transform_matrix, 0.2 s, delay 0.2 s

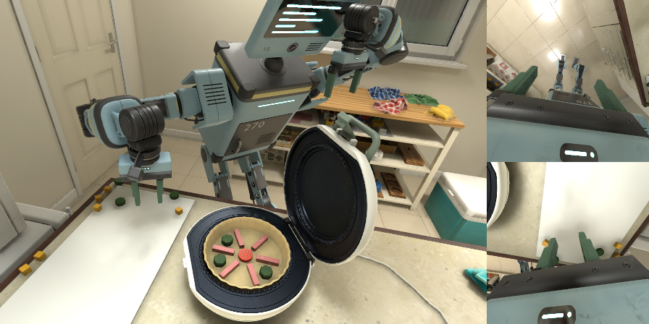R 351 -534 108, 1 -5 -100, -24 -97 5, 42. L 352 100 311, 0 0 -100, 0 -100 0, 110. Base. Camera 896 -635 571, -69 48 -55, 53 84 7
right matrix: 0.970 -0.243 0.005 0.351 -0.242 -0.969 -0.052 -0.534 0.018 0.049 -0.999 0.108; gripper: 0.042
left matrix: 1.000 -0.001 0.000 0.352 -0.001 -1.000 -0.001 0.100 0.000 0.001 -1.000 0.311; gripper: 0.110
base: 0.000 0.000 0.000

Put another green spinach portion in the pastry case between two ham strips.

right matrix: 0.972 -0.234 0.008 0.256 -0.234 -0.972 -0.010 -0.574 0.010 0.008 -1.000 0.091
left matrix: 1.000 -0.001 0.001 0.352 -0.001 -1.000 0.000 0.100 0.001 0.000 -1.000 0.311
